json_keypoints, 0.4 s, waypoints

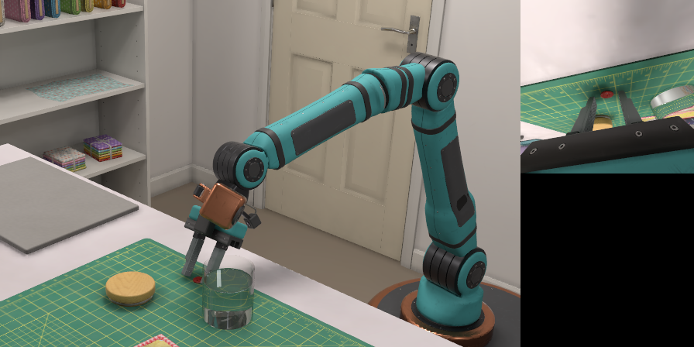R 769 526 18, 36 38 -85, -72 69 0, 40. Camera 782 1844 783, -9 -92 -39, -100 8 4
{"arm": {"points": [725.2, 480.4, 120.5, 790.5, 505.5, 18.5, 747.1, 546.9, 18.5]}}

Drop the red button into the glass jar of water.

{"arm": {"points": [725.3, 480.4, 119.5, 782.4, 513.6, 17.5, 755.7, 539.0, 17.5]}}
